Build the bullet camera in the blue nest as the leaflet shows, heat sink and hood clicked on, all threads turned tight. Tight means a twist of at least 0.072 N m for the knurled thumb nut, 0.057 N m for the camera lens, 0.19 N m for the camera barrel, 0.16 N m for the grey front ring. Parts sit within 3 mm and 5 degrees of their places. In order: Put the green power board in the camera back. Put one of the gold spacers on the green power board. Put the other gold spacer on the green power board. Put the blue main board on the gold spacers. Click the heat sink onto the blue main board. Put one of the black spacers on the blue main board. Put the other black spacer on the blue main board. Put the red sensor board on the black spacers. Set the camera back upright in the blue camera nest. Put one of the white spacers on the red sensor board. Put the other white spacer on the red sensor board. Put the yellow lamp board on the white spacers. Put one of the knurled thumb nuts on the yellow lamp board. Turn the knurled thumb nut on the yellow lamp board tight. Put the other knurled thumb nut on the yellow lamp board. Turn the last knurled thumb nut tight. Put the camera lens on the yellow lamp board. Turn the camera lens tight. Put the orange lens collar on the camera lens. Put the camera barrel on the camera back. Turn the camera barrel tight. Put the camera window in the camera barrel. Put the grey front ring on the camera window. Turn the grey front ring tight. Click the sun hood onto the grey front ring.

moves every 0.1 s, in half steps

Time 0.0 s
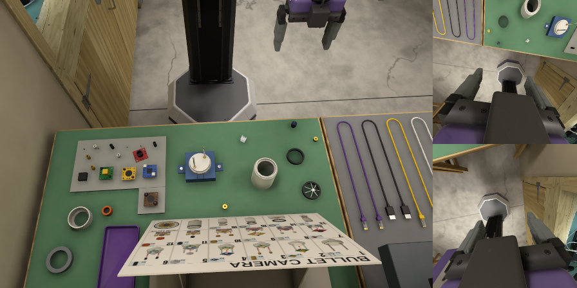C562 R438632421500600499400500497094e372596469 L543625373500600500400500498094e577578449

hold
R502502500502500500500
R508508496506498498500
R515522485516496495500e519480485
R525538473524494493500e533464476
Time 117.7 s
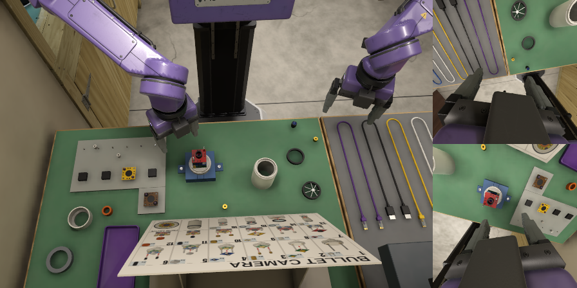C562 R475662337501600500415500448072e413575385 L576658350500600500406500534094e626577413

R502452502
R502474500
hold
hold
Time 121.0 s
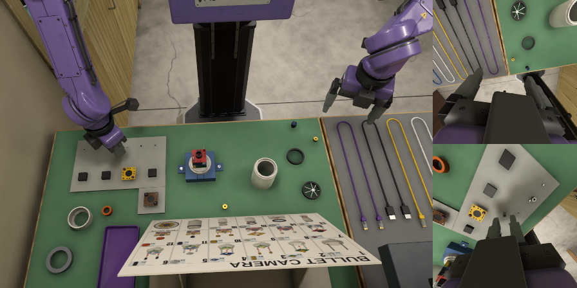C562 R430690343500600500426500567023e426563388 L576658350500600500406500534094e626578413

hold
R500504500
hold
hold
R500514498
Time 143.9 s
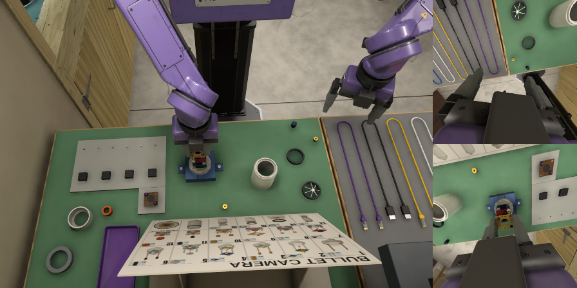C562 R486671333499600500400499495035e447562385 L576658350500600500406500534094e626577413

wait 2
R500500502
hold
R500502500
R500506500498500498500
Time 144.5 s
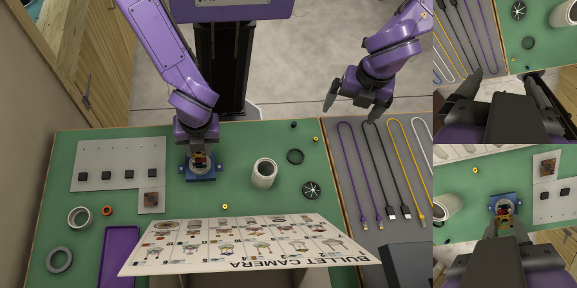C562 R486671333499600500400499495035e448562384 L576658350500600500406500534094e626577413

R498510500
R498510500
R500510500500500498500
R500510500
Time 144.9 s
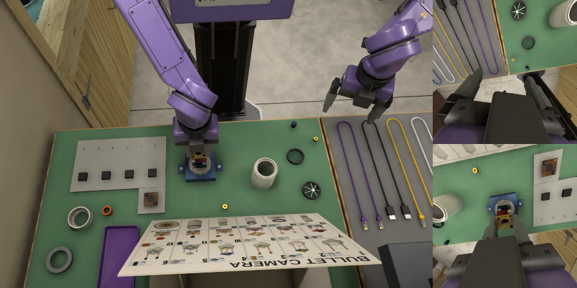C562 R486673333500600499400500494035e447563384 L576658350500600500406500534094e626577413

R500510498
R500512498
R500510498
R502508500
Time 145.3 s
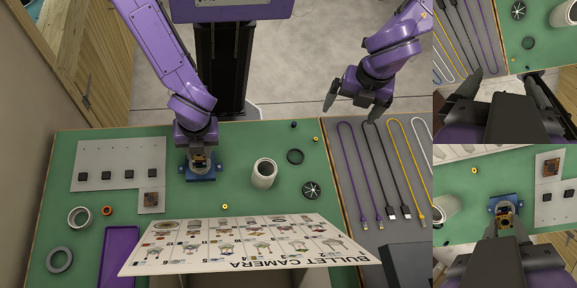C562 R486675333500600499400500494035e448564383 L576658350500600500406500534094e626578413

R500504502
hold
R498502502
hold
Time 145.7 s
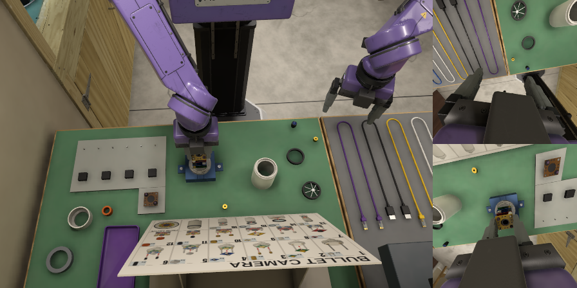C562 R486675333500600499400500494035e448564383 L576658350500600500406500534094e626577413

R498504500
hold
hold
hold
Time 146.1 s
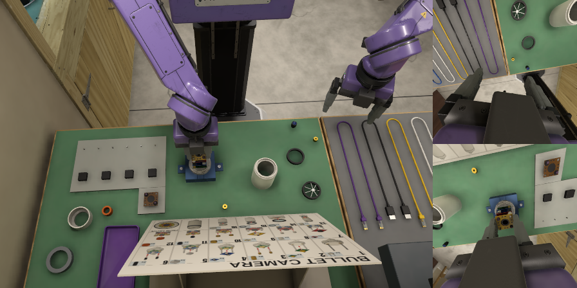C562 R486675333500600499400500494035e448564383 L576658350500600500406500534094e626577413

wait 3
R500502500
hold
R502502500
R502502502
R500502504
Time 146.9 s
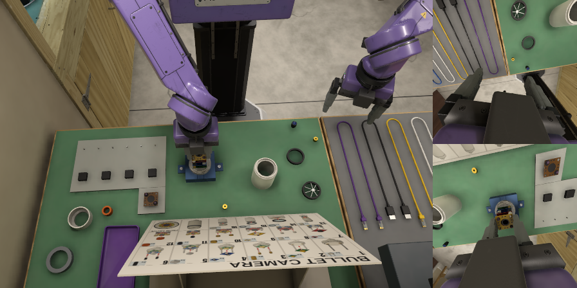C562 R486675333500600499400500494035e448564383 L576658350500600500406500534094e626578413

R498502502
R496504500
hold
R498504498
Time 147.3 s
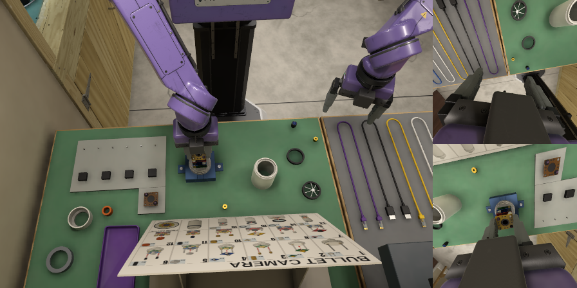C562 R486675333500600499400500494035e448564383 L576658350500600500406500534094e626577413

R500504498
R500504500
hold
hold
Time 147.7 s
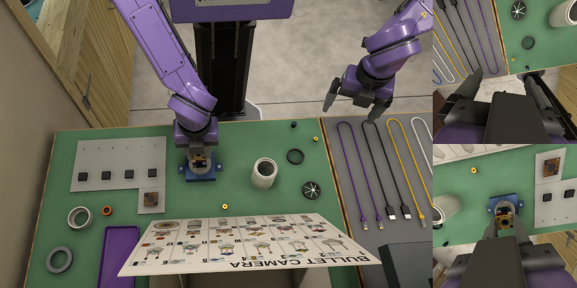C562 R486675333500600499400500494035e448564383 L576658350500600500406500534094e626577413

hold
R500502500
hold
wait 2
R500502502
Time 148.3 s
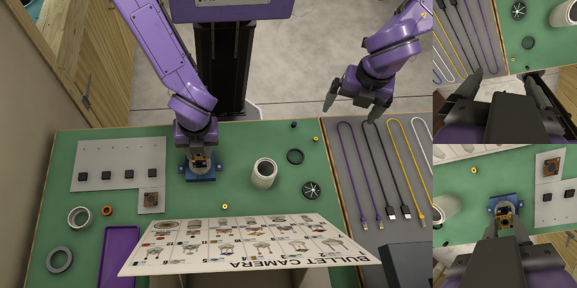C562 R486675333500600499400500494035e448564383 L576658350500600500406500534094e626578413

hold
R498504500
hold
R498504498
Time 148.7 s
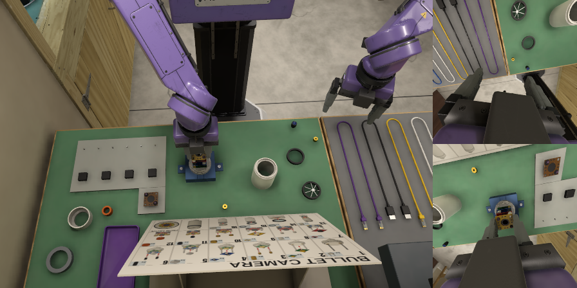C562 R486675333500600499400500494035e448564383 L576658350500600500406500534094e626577413

R500504498
R500504500
hold
hold
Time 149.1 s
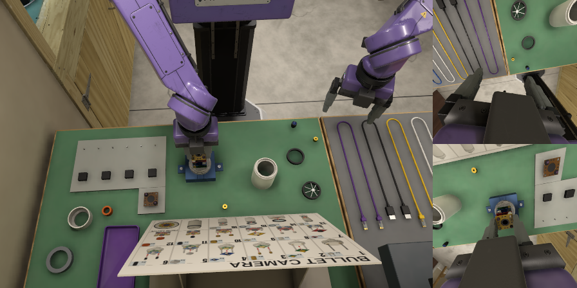C562 R486675333500600499400500495035e448564383 L576658350500600500406500534094e626577413

hold
hold
hold
hold
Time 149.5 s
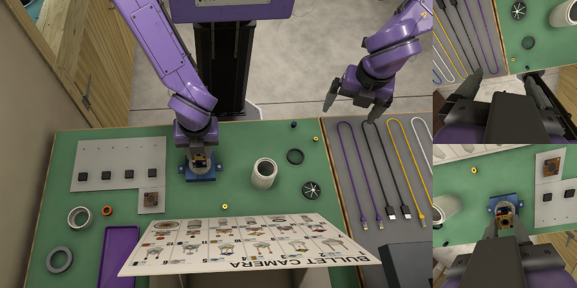C562 R486675333500600499400500495035e448564383 L576658350500600500406500534094e626577413

hold
hold
hold
R500500502
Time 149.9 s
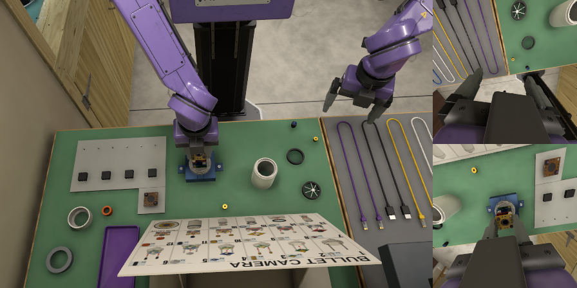C562 R486675333500600499400500495035e448564383 L576658350500600500406500534094e626577413

R500498502
hold
hold
hold
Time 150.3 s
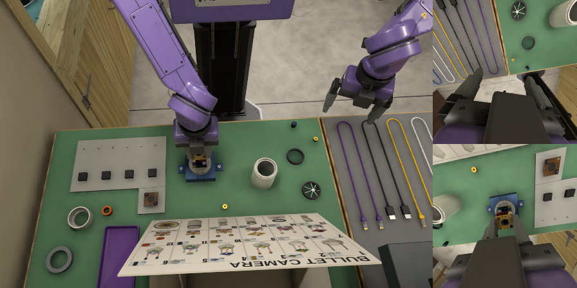C562 R486675334500600499400500494035e448564383 L576658350500600500406500534094e626578413

R500502500
hold
R500504500
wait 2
R500504500500500500507
hold
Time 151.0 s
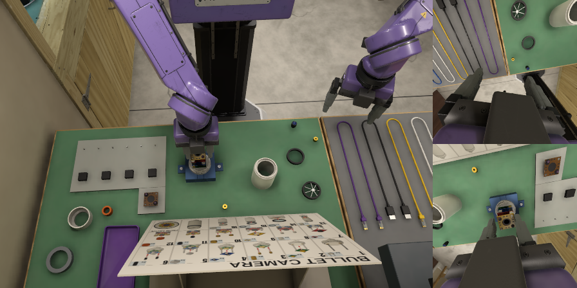C562 R487675333500600499400500494042e448564383 L576658350500600500406500534094e626577413

hold
hold
R498492500
R500474496
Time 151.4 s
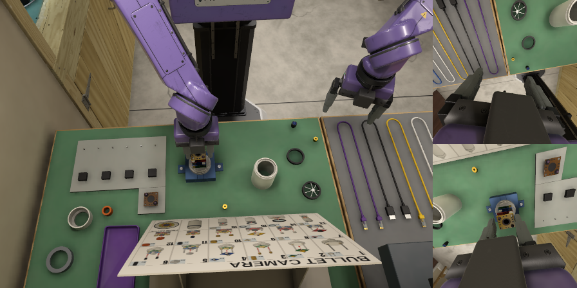C562 R486675334500600499400500494042e448564383 L576658350500600500406500534094e626578413

R507462486500482500500
R517464471500452500500
R528488454500418500500e478544463
R537522436500392500500e483576441
